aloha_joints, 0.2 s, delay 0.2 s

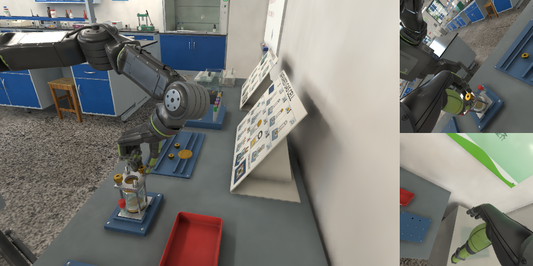R joints 117 37 -77 95 83 -98 56, 501 -149 423, 0 0 -100, 100 0 0, 96, tips 15 -12 123, 21 106 124, 4 106 125, -13 107 122, -28 104 102. L joints 96 31 -113 55 125 -115 -161, 475 283 135, -10 -11 -99, 99 -5 -9, 13, tips 15 -32 125, 24 -61 126, 7 -60 126, -10 -40 66, -21 -39 60. Torso joints 452. Base. Camera 787 -55 467, -38 79 -48, 90 44 1
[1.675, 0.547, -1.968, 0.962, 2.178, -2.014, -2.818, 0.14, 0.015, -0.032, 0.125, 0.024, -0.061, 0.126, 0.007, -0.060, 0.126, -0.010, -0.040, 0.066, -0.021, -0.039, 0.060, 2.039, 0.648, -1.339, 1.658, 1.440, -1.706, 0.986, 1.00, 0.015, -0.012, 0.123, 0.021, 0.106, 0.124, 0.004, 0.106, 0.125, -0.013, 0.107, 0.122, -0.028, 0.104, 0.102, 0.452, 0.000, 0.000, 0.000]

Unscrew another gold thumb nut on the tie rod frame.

[1.674, 0.631, -1.960, 0.974, 2.323, -1.911, -2.549, 0.00, 0.017, -0.044, 0.121, 0.023, -0.052, 0.124, 0.006, -0.054, 0.123, -0.010, -0.040, 0.061, -0.020, -0.040, 0.055, 2.039, 0.647, -1.339, 1.659, 1.440, -1.706, 0.987, 1.00, 0.015, -0.012, 0.123, 0.021, 0.106, 0.124, 0.004, 0.106, 0.125, -0.013, 0.107, 0.122, -0.028, 0.104, 0.102, 0.452, 0.000, 0.000, 0.000]
